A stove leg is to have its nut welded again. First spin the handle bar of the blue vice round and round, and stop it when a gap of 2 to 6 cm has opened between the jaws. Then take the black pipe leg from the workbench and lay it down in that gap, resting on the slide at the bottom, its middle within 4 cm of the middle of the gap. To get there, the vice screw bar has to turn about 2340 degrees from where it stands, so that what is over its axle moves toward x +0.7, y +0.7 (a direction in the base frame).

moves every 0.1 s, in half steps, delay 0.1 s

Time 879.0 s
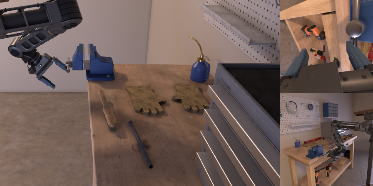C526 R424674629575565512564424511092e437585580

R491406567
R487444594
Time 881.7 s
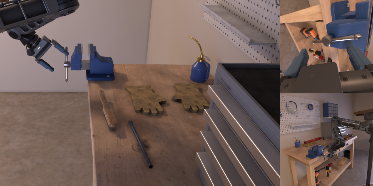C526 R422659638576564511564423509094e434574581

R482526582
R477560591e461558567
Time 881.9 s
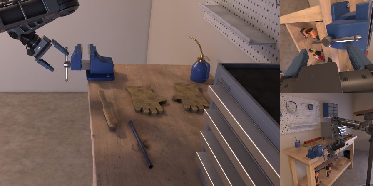C526 R422659641576564510563423508094e433575583

R482586559e464568558
R490598513e486570529
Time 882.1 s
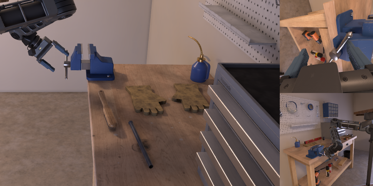C526 R421665650576564509564423508094e429581590

R496600470e505566503
R502584425e526550476
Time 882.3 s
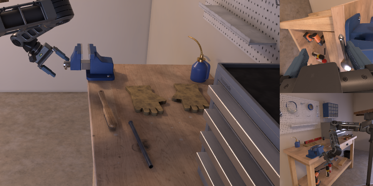C526 R421674653577563510563422507094e427588594

R506550397e537526457
R510498390e546486441
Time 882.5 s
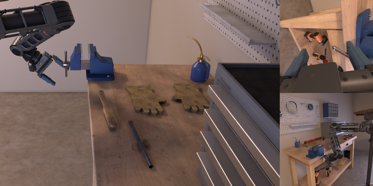C526 R421683647577563511562422509094e429593593

R515454398e545456434
R512414431e534428441
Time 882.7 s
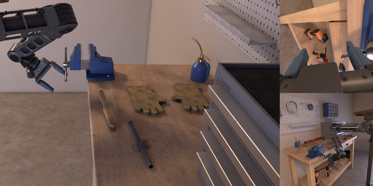C526 R421684637576563512563423510094e433592588

R507394467e515418458
R501394519e495424485
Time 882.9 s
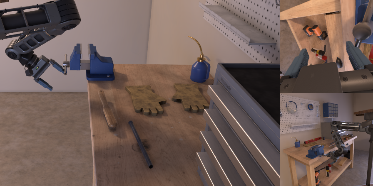C526 R421676629576564512563423510093e436585582

R494404559e479442513
R488440592e466478543
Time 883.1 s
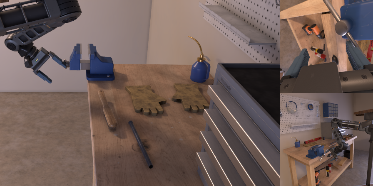C526 R420665632574566510565425511090e435575581

R484482607e457510563
R480538597
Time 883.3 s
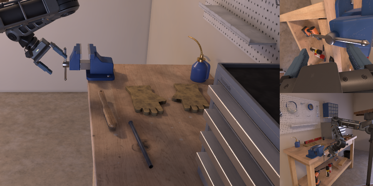C526 R420661641575566509565424509094e431576587

R480576570
R485600526
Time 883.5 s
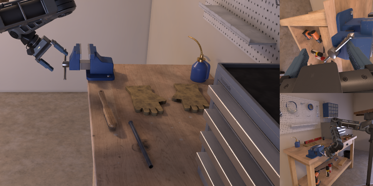C526 R419666651576564509564424508094e428583593

R493602484e496568514
R499592437e518552485
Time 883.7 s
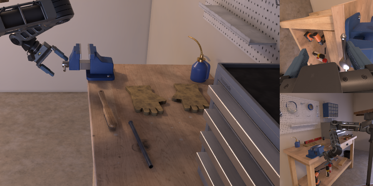C526 R419672653577563509563422507094e427587594

R503564403e532528465
R511512389
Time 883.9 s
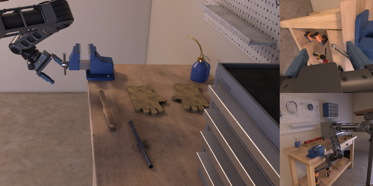C526 R419682648577563511562422509094e428592594

R515464395
R514424420
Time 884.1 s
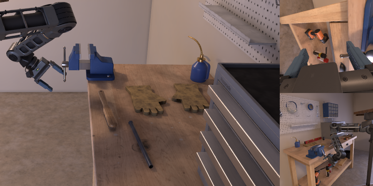C526 R419683636576564512563423510093e433590587

R510398455e521420452
R501392505e499420478
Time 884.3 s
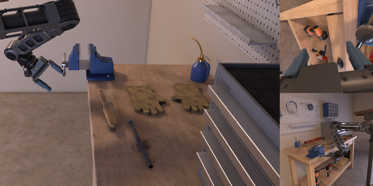C526 R420675629576564512564424511092e436582582

R495398548e481436505
R488428584e468468535
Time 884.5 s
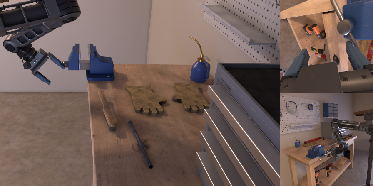C526 R419668629575566511565425511091e435578581

R485468605e457498558
R478526601
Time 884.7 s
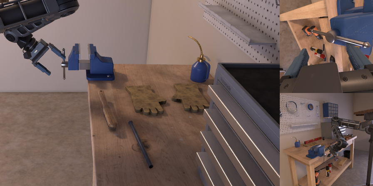C526 R419661637575566510565425510093e433574583

R478566582
R485594538
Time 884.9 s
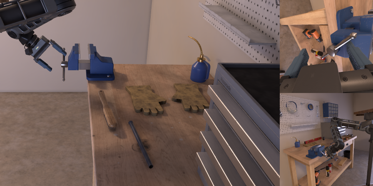C526 R418665649576565509564424508094e427582593

R492604498e489574523
R498596448
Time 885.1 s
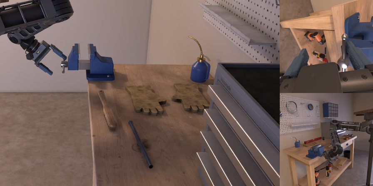C526 R418671653577564510563423507094e427586595

R503576411
R509526389
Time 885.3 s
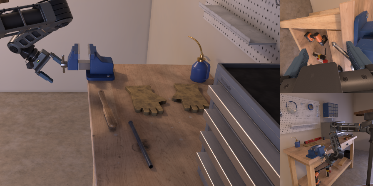C526 R418683647577562511562422509094e428593594

R513484390e545472443
R514458413
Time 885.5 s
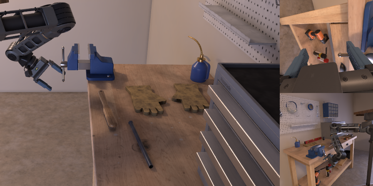C526 R418685639577563512562422510094e430593591

R504450445
R480464467
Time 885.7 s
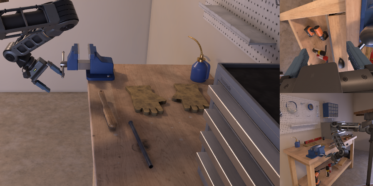C526 R418681630576564512563423510093e433588586

R458480480
R465490489
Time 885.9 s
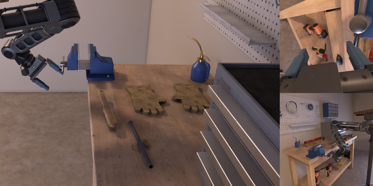C526 R417677627576564511564423509094e434586584

hold
hold
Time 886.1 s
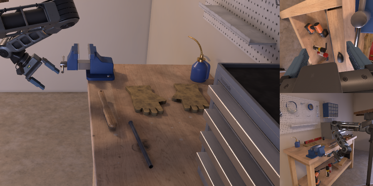C526 R413676625576564511564424509094e433587586

R498498499
hold
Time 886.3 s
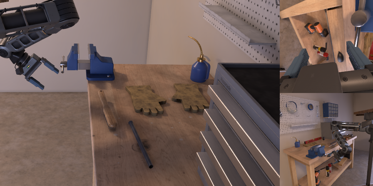C526 R413676625576564511564424509094e433587586

hold
R492502465496502502500
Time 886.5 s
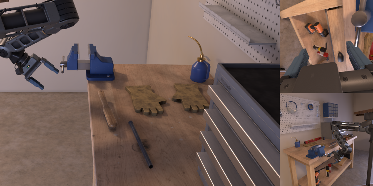C526 R413676626576564511564424509094e433587586

R488508428492506507500e513506482
R502508404489508512500
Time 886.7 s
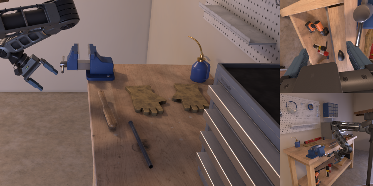C526 R411677621575566509565425510094e434588586

R524500398486510515460
R555488409484510519460e551458396
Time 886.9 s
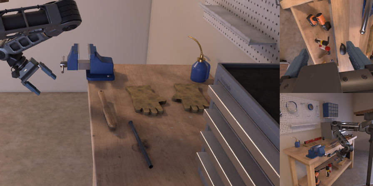C526 R413678608571571502570430511094e439587577

R578476430484506519460e548432378
R593462443487504518460e539424361
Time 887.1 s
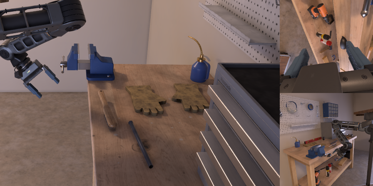C526 R418677602567574497574434512088e442584571

R592456449490502517463e534448346
R592452449490502517500e529470334
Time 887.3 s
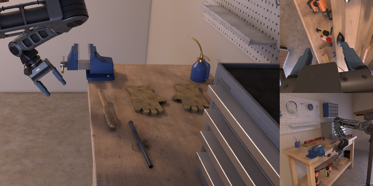C526 R430672595560579493579441514065e447574548

R589450446491500516500e515476342
R585450441494498515500e501480348
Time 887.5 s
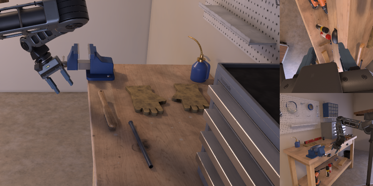C526 R437668590556582490582445516052e448573539

R581448436494498515500e490492353
R577452431494498515500e484508356
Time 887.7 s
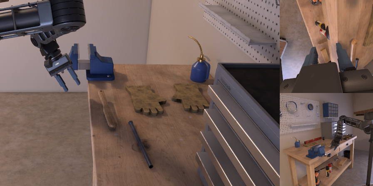C526 R445663584552585489585450517046e448570523

R575454426494498515500e473496371
R573460422495498513500e466486392
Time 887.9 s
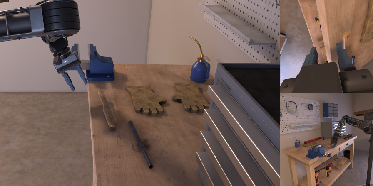C526 R453658576547588488588456519046e446570508

R574462420493498512500e467506398
R574468420493500512500e469514410
